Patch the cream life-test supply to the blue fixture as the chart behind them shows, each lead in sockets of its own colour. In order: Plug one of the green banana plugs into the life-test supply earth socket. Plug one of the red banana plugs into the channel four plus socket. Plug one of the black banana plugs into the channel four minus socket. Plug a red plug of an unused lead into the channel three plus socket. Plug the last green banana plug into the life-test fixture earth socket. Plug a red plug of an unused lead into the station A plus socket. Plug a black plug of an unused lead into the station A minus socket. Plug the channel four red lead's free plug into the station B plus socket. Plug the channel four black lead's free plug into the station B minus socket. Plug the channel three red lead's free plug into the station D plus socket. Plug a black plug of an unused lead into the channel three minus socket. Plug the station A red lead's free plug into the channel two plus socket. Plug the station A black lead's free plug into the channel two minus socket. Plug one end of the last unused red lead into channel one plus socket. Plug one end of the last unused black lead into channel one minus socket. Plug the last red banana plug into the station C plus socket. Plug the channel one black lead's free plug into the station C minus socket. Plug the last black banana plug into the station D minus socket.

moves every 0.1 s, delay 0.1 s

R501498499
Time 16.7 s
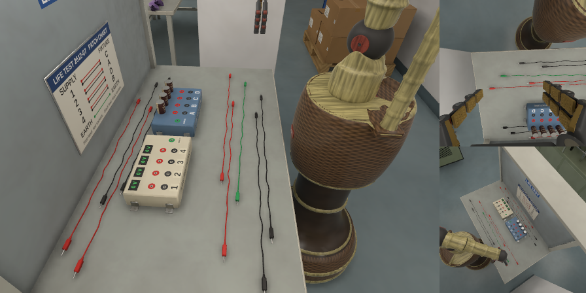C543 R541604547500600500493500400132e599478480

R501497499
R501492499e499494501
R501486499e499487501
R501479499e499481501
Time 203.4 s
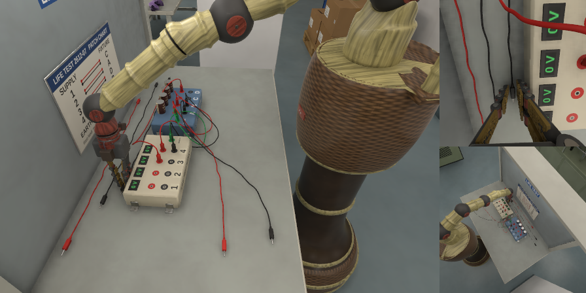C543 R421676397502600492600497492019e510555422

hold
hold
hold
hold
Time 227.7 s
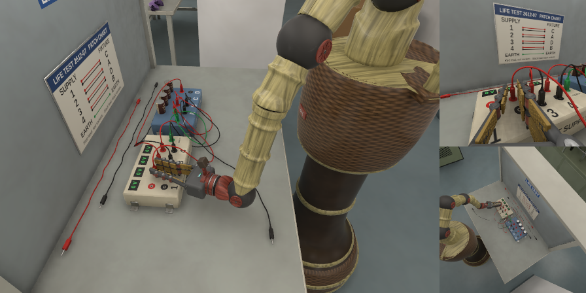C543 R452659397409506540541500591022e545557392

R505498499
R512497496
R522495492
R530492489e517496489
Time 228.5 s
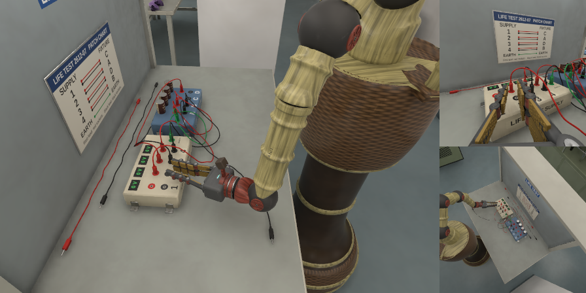C543 R469654390412514546546500589022e554548385

R525480492492513488500
R525484490491513488500
R525488488491513488500
R525492487490513488500
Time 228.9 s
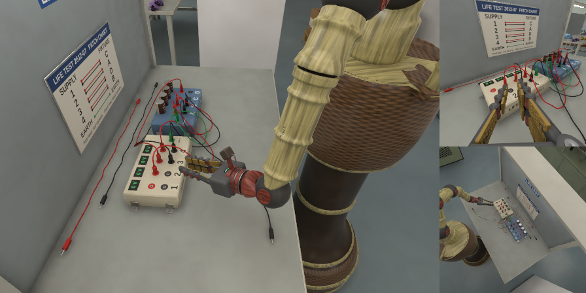C543 R479647386425534557561501579022e559529381

R525495486489513488500
R524496486489513488500
R524498486488512488500
R523499486487511489500
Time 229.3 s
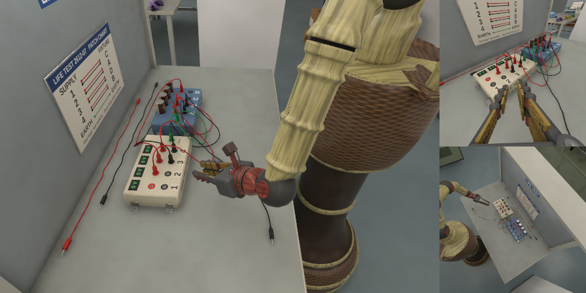C543 R490645380443554562574501567022e561518378

R523499486487511490500
R523499486487512490500e500487504
R523500485486511490500
R523501485486511490500
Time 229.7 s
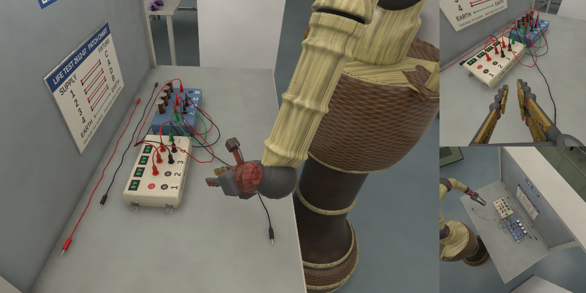C543 R499646373462572557584501555022e562509379

R523501485485511491500
R523503485485511492500
R523503485485511493500
R523503485484511493500
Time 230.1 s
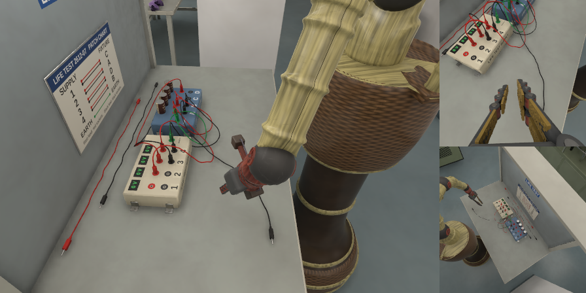C543 R509648367479587545591501542022e563503382

R524503484484511494500
R524505484484511494500
R525506483484511495500
R525507483483511496500
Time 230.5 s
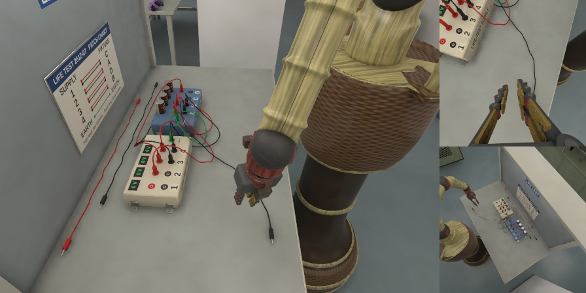C543 R518650360490595530596501529022e564498386

R526509483484512496500
R526511484484512497500
R525514485485511498500
R523516487487510498500
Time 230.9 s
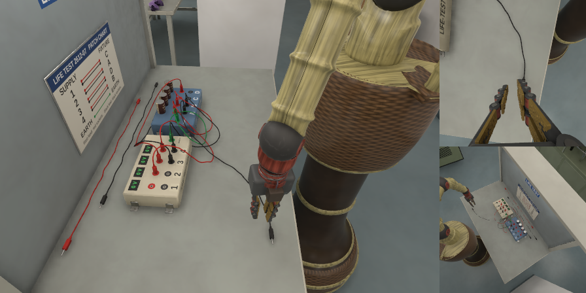C543 R530655352499600506599501511022e566496388

R518516490489508499500
R514518494492506500500
R509516498494504500500
R506514501
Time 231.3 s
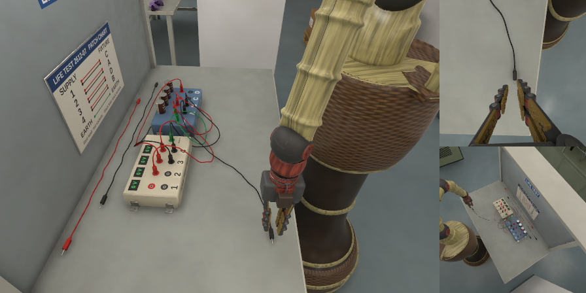C543 R537663348500600493600500500022e567499388

R502509502
hold
hold
hold
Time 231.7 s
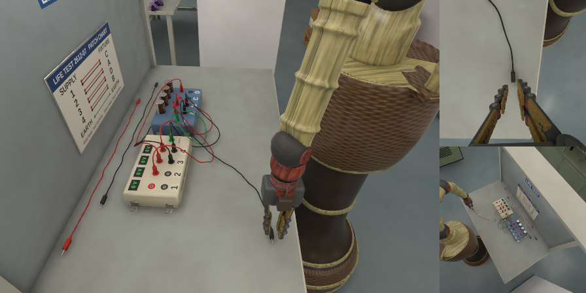C543 R537666348500600491600500499022e566502388

hold
R501498501500501500500
hold
R501499501500500500500
hold
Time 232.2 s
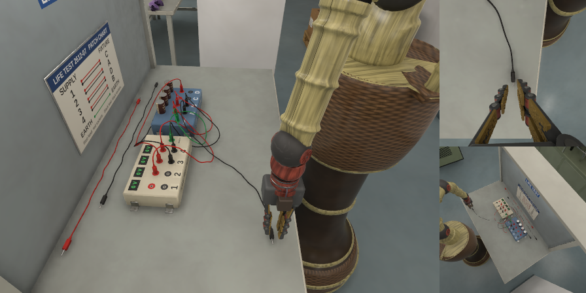C543 R538666348500600491600500499022e566502388

R501498501
R502501506
R502508515
R503516519500501500500
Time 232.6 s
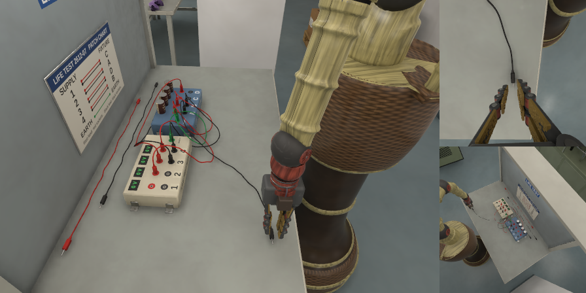C543 R538667349500600491600500499022e566502388

R502520515
R502519508
R501515503
R501509502
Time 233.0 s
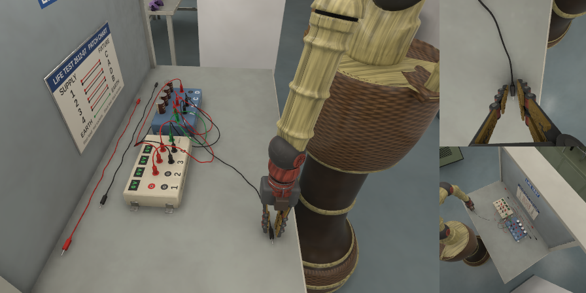C543 R538676354500600492600500498022e564509389

hold
R501502501
hold
hold
hold
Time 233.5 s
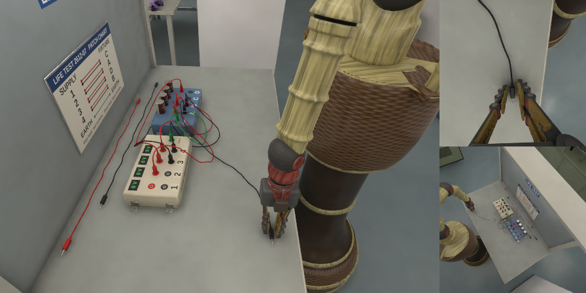C543 R538677354500600492600499498022e563510389

R501502501499500501478
hold
hold
hold
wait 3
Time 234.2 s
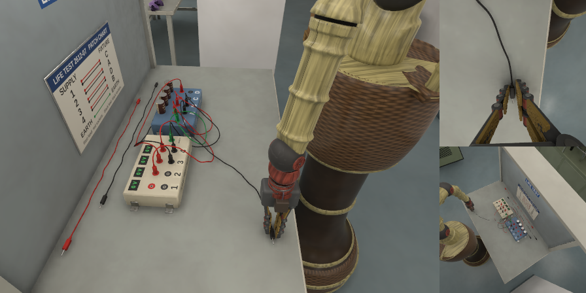C543 R539677354501600492600499498012e564511389

hold
hold
hold
hold
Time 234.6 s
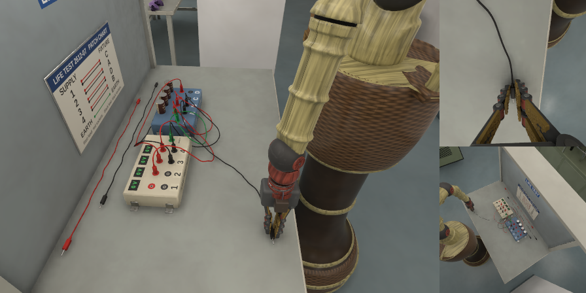C543 R539677354501600492600499498011e564511389

hold
R498492502
R497482503
R495471505503497501500
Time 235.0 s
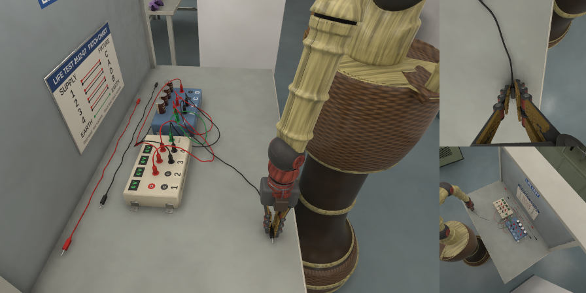C543 R538675355500600491600500498011e564510389

R492466508508494502500e501475497
R486465511512491503500
R481468514514490504500
R478472515515489505500
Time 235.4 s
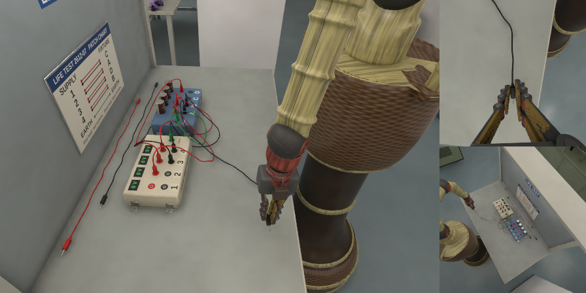C543 R533662358497600502600503508011e565499390

R478475517516489506500
R477478517516490506500
R477480516516490507500
R478483516516490507500
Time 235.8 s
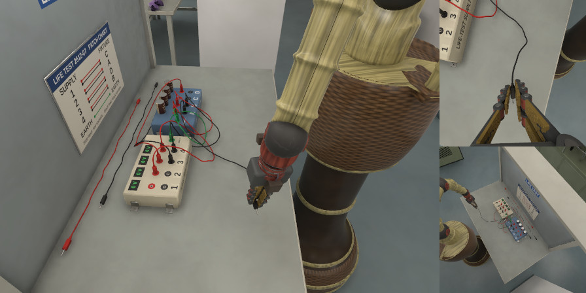C543 R524653365488597522597507523011e567495390

R478484516515490507500
R478486516515490507500
R477486516515490508500
R477487516515490509500
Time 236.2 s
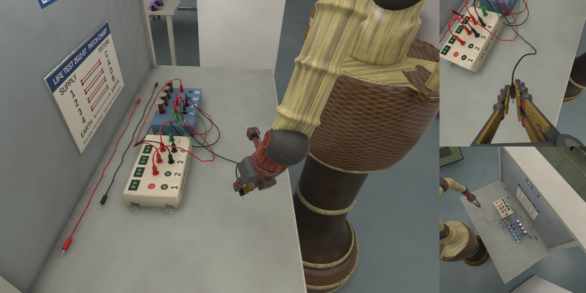C543 R516648370477590537593508537011e567497387

R478488516515490509500
R478489515515490509500
R478490515514489510500
R478491515514489510500
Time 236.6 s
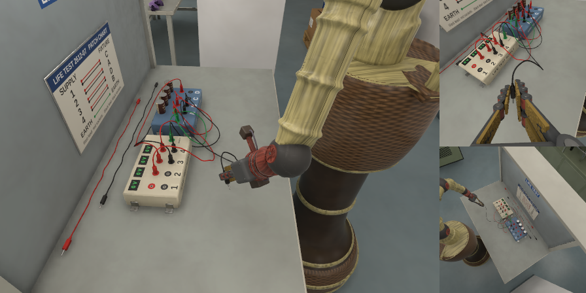C543 R505644377459575552584509553011e567501385

R478491515513490510500
R477491515513490511500
R476492515513489511500
R476493515513489511500
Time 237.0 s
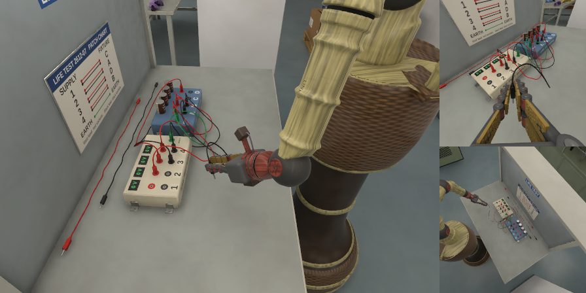C543 R495641383442558557574509566011e566507383

R476493514512489511500
R475495514512489512500
R474496515512489512500
R473498515511489512500
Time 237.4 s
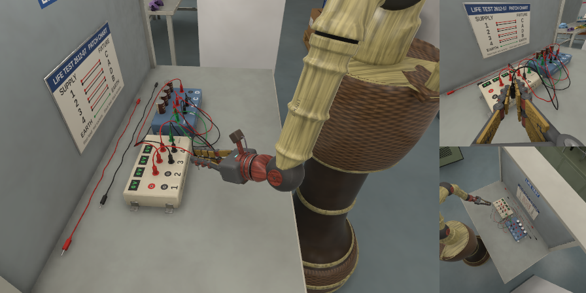C543 R484639388426538556562507578011e564516383

R473500514511488512500
R473504513510488511500
R473509511509489510500
R476514508507491509500
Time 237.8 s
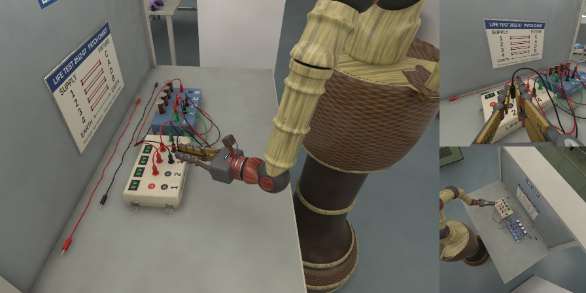C543 R472640394414518547549503587011e558528386

R480517506506492508500
R485519504
R489518503
R493515502
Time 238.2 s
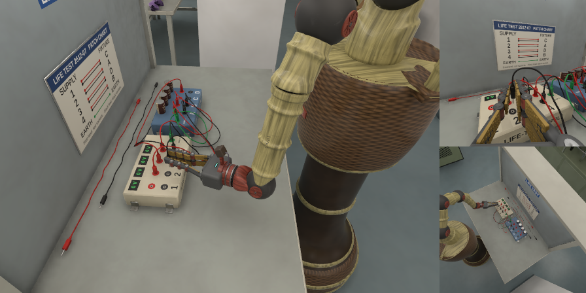C543 R464649396409507541541500591011e552543389

R497510501
R499505501
hold
hold
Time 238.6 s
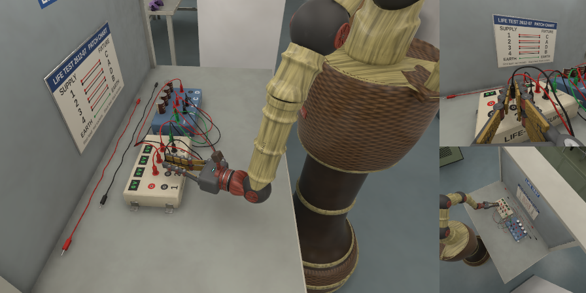C543 R462653396409507541541500591011e551548390

hold
hold
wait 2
R501501500
R501504500
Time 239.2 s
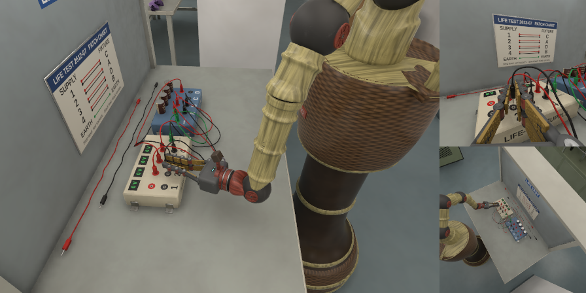C543 R462653396409507541541500591011e551548390

R501505501
R501503501
R501503501
R501503501
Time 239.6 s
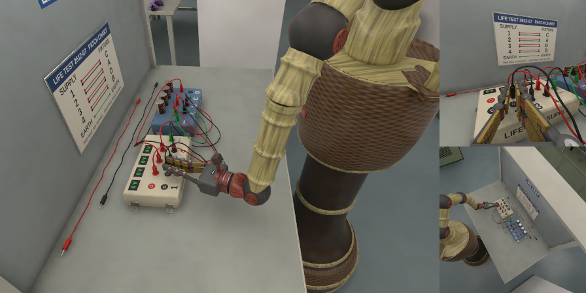C543 R462655396409507541541500591011e551551389

R501503501
R501502501
R501502501500499500500
hold
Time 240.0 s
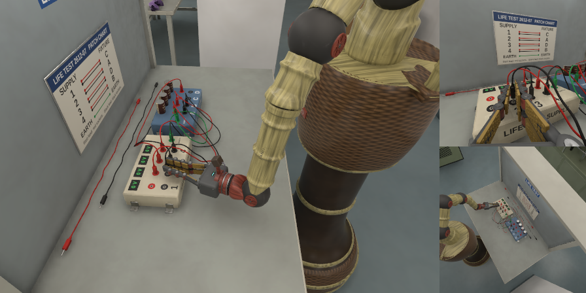C543 R462657396409506541541500591011e550553389

hold
R501502501
R501506501499500499500
R502509501499500498500
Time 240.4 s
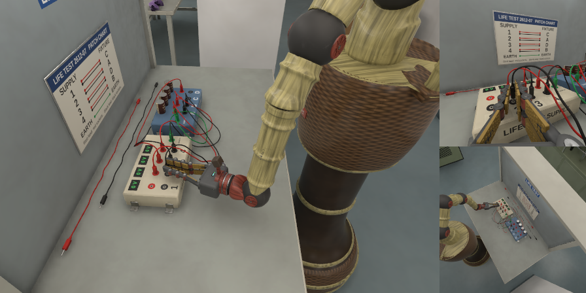C543 R462658396409506540540500591011e550554389

R502510501
R502510501499500497500
R502512502
R502513502498499496500
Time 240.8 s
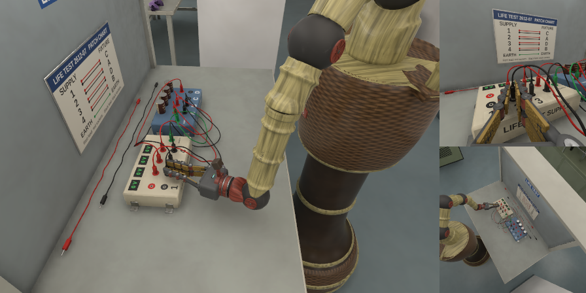C543 R462660396409506541541500591011e550556389

R502511502
R502511502
hold
R502507502499499497500
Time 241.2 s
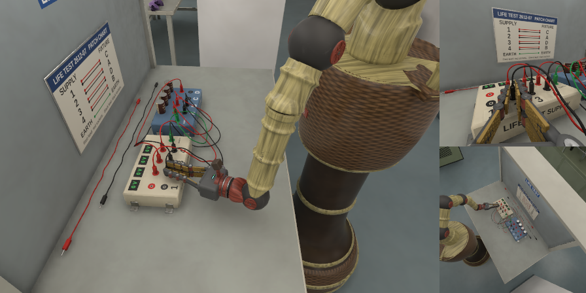C543 R462660396409506541541500591011e550557389

R502502501499499498500
R502499501500500499500e504500502
R502496501500500500500
hold
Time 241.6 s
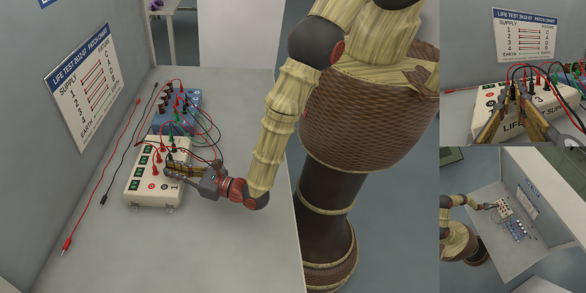C543 R462660396409506541541500591011e551557389

hold
R502496500500500500511
hold
hold
hold
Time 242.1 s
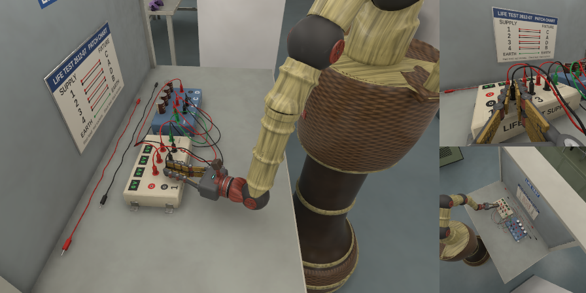C543 R462660396409507541541500591011e551556390

hold
R501498501
hold
hold
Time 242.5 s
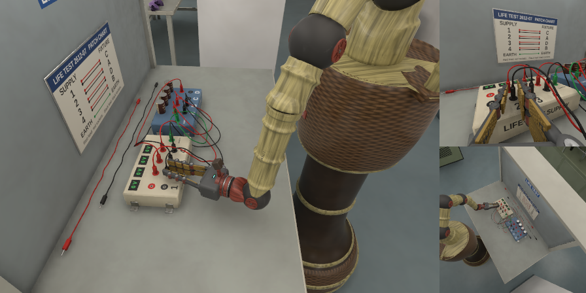C543 R463659396409506541541500591022e551556390

R502498501
R509497498
R517496494
R526491490
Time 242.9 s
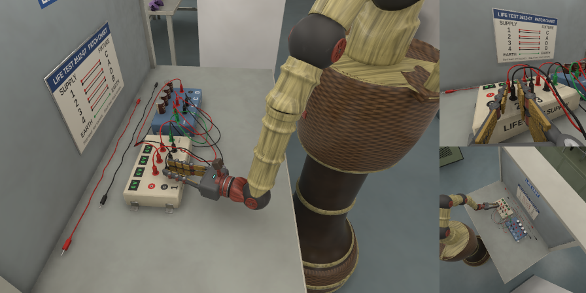C543 R464659395409507541541500591022e552555389

R530486488499501500500
R528480492496506497500
R522475496493511493500
R516473499491513491500
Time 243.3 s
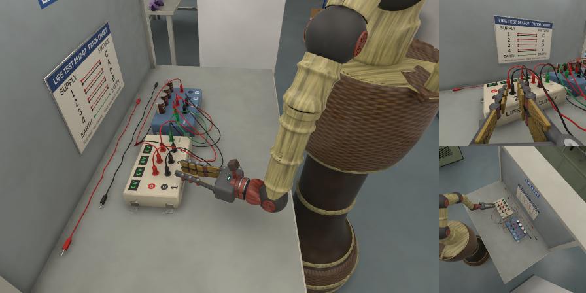C543 R475655391410509543543501590022e558548384

R513475501490514490500
R510476504489514490500
R509476505488514490500
R508477508488513490500
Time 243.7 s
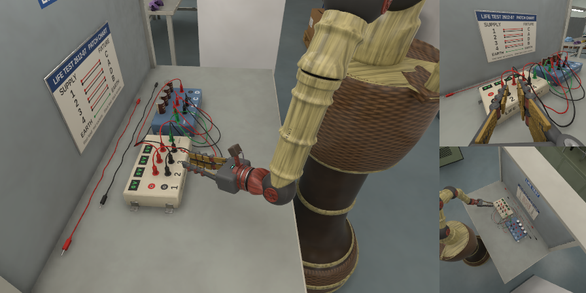C543 R481645390422528556559506580022e561529382

R506477509487513490500
R504479511487512490500
R503480512487512491500
R503481513486512491500
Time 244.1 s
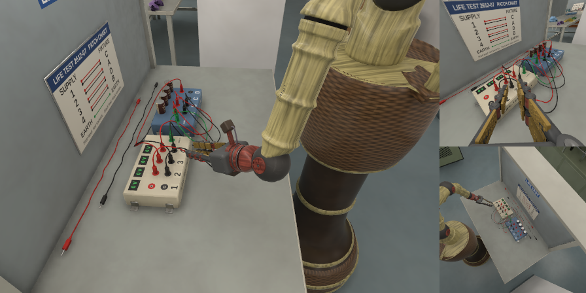C543 R483636393437549561573510567022e561510388

R502482514485511491500
R501482515485510491500
R501483515485510492500
R501484515485510493500
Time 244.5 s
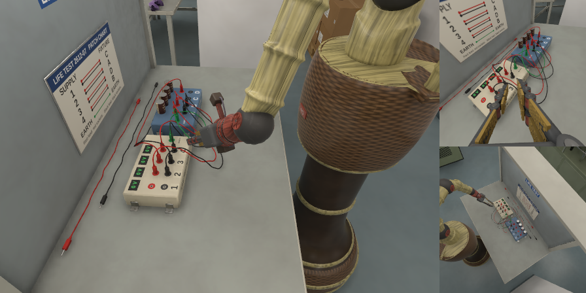C543 R484630399454568557584513553022e560495398

R500485516484510493500
R499486517484510493500
R499486518484509494500e497480527
R499487519484509495500
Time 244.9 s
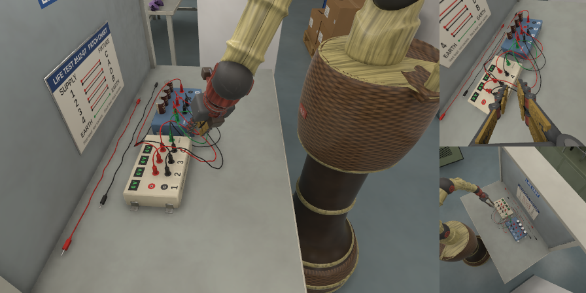C543 R484625404467582546591514540022e559483409

R498486519483509495500
R498487520483509495500
R497488521483509496500
R497488522484509497500
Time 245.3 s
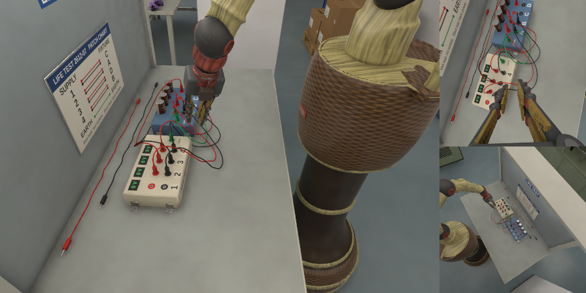C543 R482619413480594526596515522022e559473421

R496487522484509498500
R496488522486508498500
R496489521487507499500
R497491518489506499500
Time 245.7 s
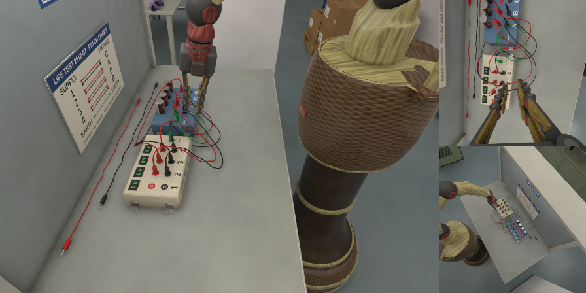C543 R480615422485599506599515507022e558467432

R498492516492505500500
R498494513494503500500
R499495510496502500500
R499497506
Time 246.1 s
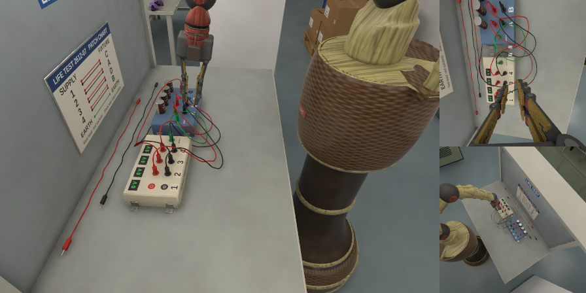C543 R478612428485599494599514498022e558465439

R500498503499501500500
hold
hold
hold
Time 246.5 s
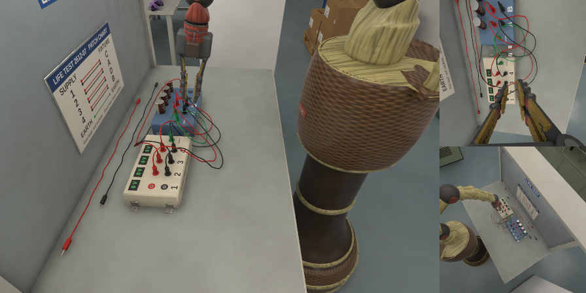C543 R478611430486599492599514496022e558465440

hold
hold
R502499501
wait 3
B501502500
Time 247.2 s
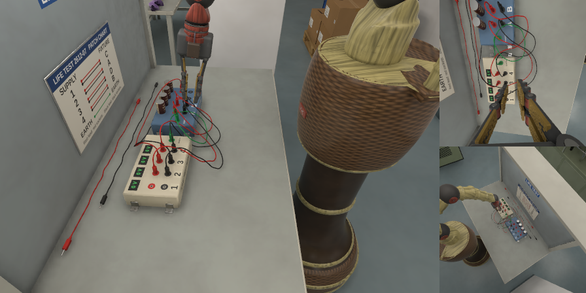C543 R478612430486599492599514496022e558465440

B502509500
B504519500
B507529500
R501498495 B509539500
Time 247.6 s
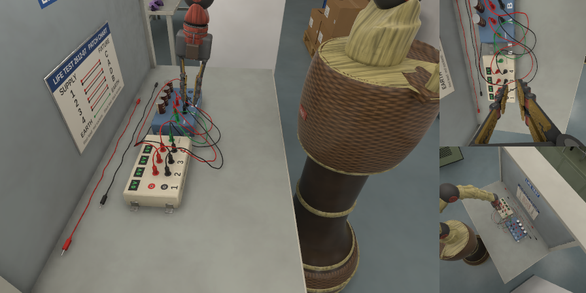C543 R478611426486599491599514496022e558465437

B511547500
B513554499
B515560499
B515565500
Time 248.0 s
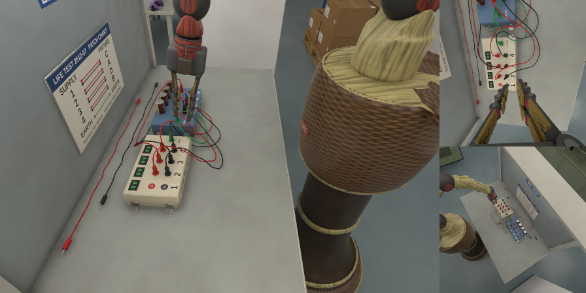C543 R475611407486599492599514496022e555465417

B516568500
B516569500
B516568500
B515566500
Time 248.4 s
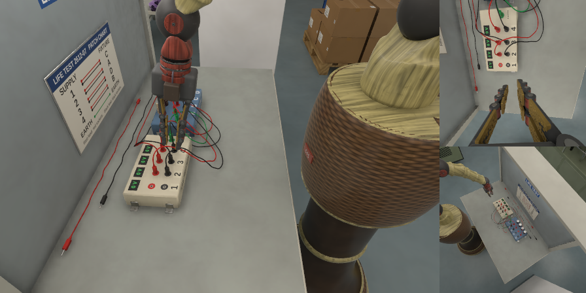C543 R470611375486599492599514496022e551465389

B515563500
B514558500
B512551499
B510544499
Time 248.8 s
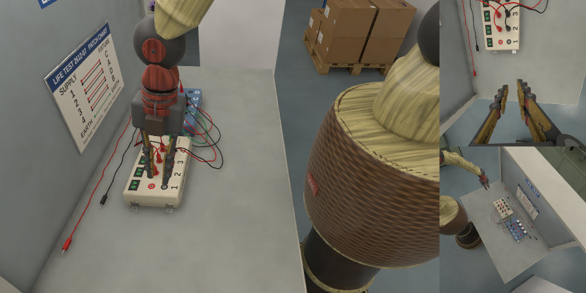C543 R467611351486599492599514496022e547465362

B508535500
B506526500
B504515500
hold
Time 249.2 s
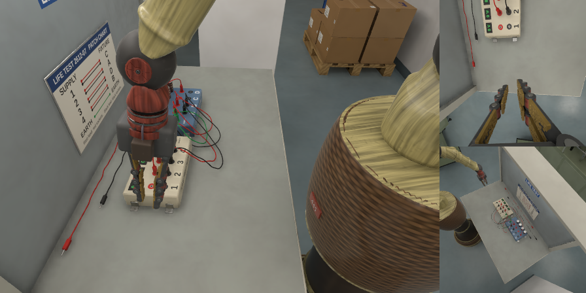C543 R465611335486599492599514495022e545465347

hold
hold
hold
hold
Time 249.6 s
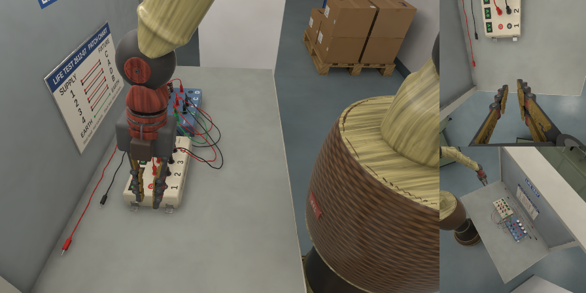C543 R465611335486599492599514495022e545465345

hold
hold
hold
hold
